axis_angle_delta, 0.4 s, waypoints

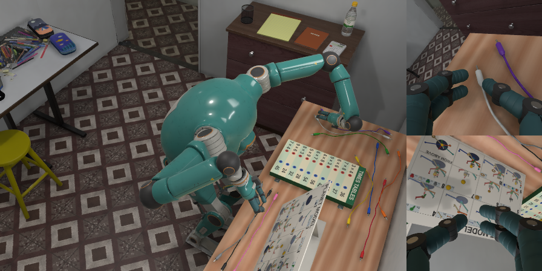R 368 -398 1080, 46 21 -86, -49 87 -5, 15, tips 0 -17 144, 12 15 145, -12 15 145. L 389 420 814, -65 53 -54, 76 44 -48, 17, tips 0 19 144, 12 -15 145, -12 -15 145. Base. Camera 562 -1157 2193, -33 61 -72, 88 48 0

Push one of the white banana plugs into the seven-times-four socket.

right position: 0.0 0.0 0.0; rotation: -0.12 -0.89 0.43 0.4; gripper: 2.2; thumb: 0.0 -0.2 0.2; index: 0.0 0.4 0.2; middle: 0.0 0.4 0.2
left position: -1.3 1.7 -1.6; gripper: 1.4; thumb: 0.0 -0.2 0.2; index: 0.0 0.0 0.2; middle: 0.0 0.0 0.2
